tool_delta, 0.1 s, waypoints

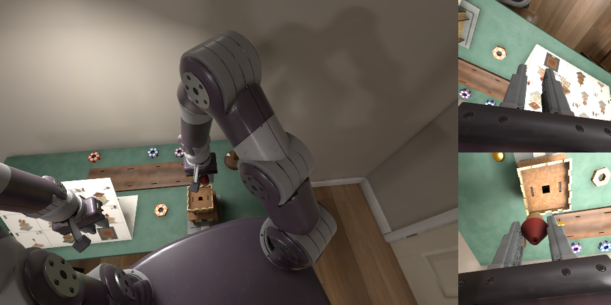R -83 671 325, 2 100 1, -99 2 -12, 36. L -365 630 160, -1 100 1, -90 0 -43, 24. Base. Camera 1752, 0 84 54, 100 0 0

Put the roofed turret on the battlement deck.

R529531561500501502490 L498499500500500500500 B500499501
